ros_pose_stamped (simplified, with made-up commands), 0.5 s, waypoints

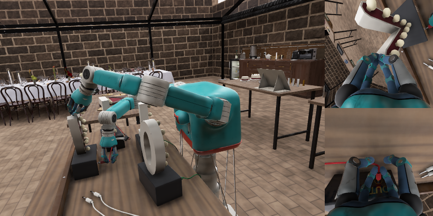R 539 72 44, 11 12 -99, 63 76 16, 20, tips 0 -23 123, 23 0 123, 0 11 123, -10 0 123. L 651 90 314, 56 -33 -76, -82 -34 -46, 0, tips 0 5 123, 6 0 124, 0 -6 124, -5 0 124. Base. Camera 419 1020 546, -17 -95 -27, -98 20 -8
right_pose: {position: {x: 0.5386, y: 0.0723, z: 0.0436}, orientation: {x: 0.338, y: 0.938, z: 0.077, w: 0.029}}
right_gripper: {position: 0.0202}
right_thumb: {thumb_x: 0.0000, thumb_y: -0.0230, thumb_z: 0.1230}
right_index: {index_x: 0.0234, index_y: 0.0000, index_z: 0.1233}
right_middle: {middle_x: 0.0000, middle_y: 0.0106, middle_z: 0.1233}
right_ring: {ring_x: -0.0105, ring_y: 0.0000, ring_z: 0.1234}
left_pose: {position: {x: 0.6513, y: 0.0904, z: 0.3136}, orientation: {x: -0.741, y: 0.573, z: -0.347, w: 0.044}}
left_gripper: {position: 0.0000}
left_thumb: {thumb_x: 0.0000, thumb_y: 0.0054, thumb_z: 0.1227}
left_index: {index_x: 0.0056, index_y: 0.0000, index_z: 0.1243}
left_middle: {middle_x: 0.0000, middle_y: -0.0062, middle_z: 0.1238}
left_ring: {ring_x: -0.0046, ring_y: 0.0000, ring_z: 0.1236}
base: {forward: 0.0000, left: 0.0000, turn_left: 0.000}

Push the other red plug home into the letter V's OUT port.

right_pose: {position: {x: 0.5527, y: 0.0722, z: 0.0445}, orientation: {x: 0.339, y: 0.937, z: 0.078, w: 0.031}}
right_gripper: {position: 0.0168}
right_thumb: {thumb_x: 0.0000, thumb_y: -0.0232, thumb_z: 0.1230}
right_index: {index_x: 0.0233, index_y: 0.0000, index_z: 0.1234}
right_middle: {middle_x: 0.0000, middle_y: 0.0072, middle_z: 0.1218}
right_ring: {ring_x: -0.0078, ring_y: 0.0000, ring_z: 0.1216}
left_pose: {position: {x: 0.6521, y: 0.0905, z: 0.3001}, orientation: {x: -0.744, y: 0.576, z: -0.336, w: 0.041}}
left_thumb: {thumb_x: 0.0000, thumb_y: -0.0117, thumb_z: 0.1114}
left_index: {index_x: -0.0215, index_y: 0.0000, index_z: 0.1039}
left_middle: {middle_x: 0.0000, middle_y: 0.0198, middle_z: 0.1044}
left_ring: {ring_x: 0.0214, ring_y: 0.0000, ring_z: 0.1042}
base: {forward: -0.0001, left: 0.0000, turn_left: 0.000}
